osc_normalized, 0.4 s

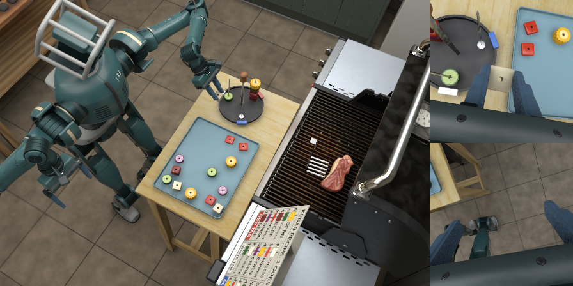R 303 -361 285, 29 -1 -96, 0 -100 1, 110. L 425 274 167, 58 2 -82, 3 -100 0, 30. Base. Camera 943 -515 1453, -27 40 -87, 83 56 0

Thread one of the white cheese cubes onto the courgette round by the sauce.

[0.000, 0.000, 0.000, 0.000, 0.000, 0.000, -1.00, -0.224, 0.448, 0.123, -0.006, -0.006, 0.033, 0.55, 0.000, 0.000, 0.000]
